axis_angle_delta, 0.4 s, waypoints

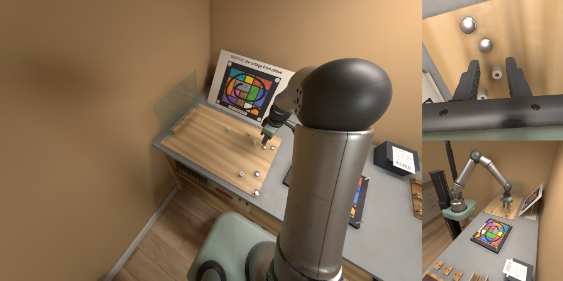R 491 190 89, -1 0 -100, -99 16 1, 32. Base. Camera -7 188 690, 49 30 -82, 53 -85 0

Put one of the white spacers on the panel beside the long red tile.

position: 0.2 4.5 -2.5; rotation: 0.37 -0.51 -0.78 0.7
base: 0.0 0.0 0.0
